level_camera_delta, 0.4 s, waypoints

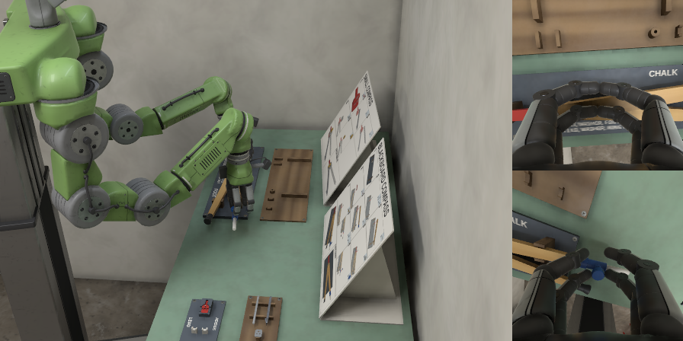R -80 970 1458, -1 100 0, 28 0 -96, 20, tips 18 -18 146, 18 17 147, -18 18 146, -18 -17 147. L -71 991 1752, 30 95 -7, -21 0 -98, 0, tips 18 8 130, 18 -5 130, -18 -6 129, -18 7 129. Base. Camera 1035, -2 51 86, 100 4 0

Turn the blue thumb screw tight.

R500500500500500500486t500507498i500487496m500488497r500512496 L500501500500500500500t500498499i500502499m500501500r500499500 B500500500
